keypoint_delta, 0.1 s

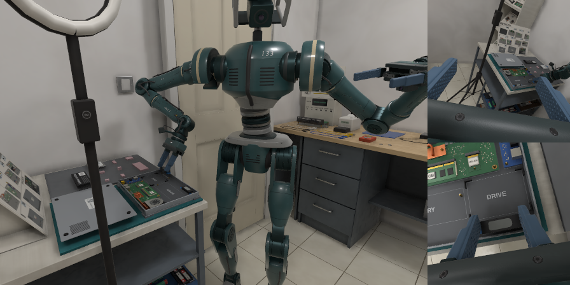R -218 370 954, -46 82 -35, -61 -1 79, 53. L 408 18 627, -98 15 -14, -15 -11 98, 110. Base. Camera 1234, 0 27 96, 100 2 0

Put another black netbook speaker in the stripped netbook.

R500502501493500507506500491 B500500500
